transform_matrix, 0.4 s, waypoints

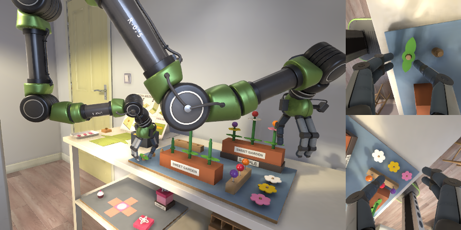R 544 -489 947, 0 0 -100, -62 -78 0, 79, tips 0 -49 146, 12 47 147, -12 47 147. L 396 26 795, -6 7 -100, 99 -9 -7, 42, tips 0 30 145, 12 -29 146, -12 -29 146. Camera -75 -640 1114, 68 71 -16, 72 -69 3
right matrix: 0.783 -0.622 -0.002 0.544 -0.622 -0.783 -0.004 -0.489 0.001 0.004 -1.000 0.947; gripper: 0.079; thumb: 0.000 -0.049 0.146; index: 0.012 0.047 0.147; middle: -0.012 0.047 0.147
left matrix: 0.099 0.993 -0.064 0.396 0.993 -0.095 0.072 0.026 0.066 -0.071 -0.995 0.795; gripper: 0.042; thumb: 0.000 0.030 0.145; index: 0.012 -0.029 0.146; middle: -0.012 -0.029 0.146

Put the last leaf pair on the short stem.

right gripper: 0.080; index: 0.012 0.048 0.147; middle: -0.012 0.048 0.147
left matrix: 0.067 0.998 0.007 0.402 0.995 -0.067 0.072 0.026 0.073 0.002 -0.997 0.794
